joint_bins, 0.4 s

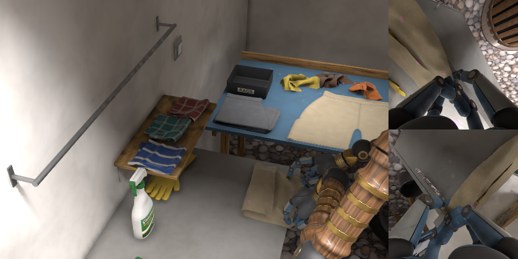R joints -18 -47 11 109 20 -15 -1, 355 -270 900, 74 14 -66, 67 -11 73, 46, tips 0 -18 175, -25 0 112, 0 48 179, 17 0 145. L joints 51 37 -143 115 -3 -81 108, 343 -24 929, 40 -11 -91, -91 -20 -37, 0, tips 0 8 177, -26 0 110, 0 -11 178, 17 0 141. Torso joints 665. Base. Camera 279 1205 2206, 26 -76 -59, -95 -32 -1

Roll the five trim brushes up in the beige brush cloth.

127 125 131 141 128 109 129 59 128 128 128 128 128 128 128 128 128 128 128 128 128 128 128 128 128 128 128 0 128 128 128 128 128 128 128 128 128 128 128 128 128 128 128 128
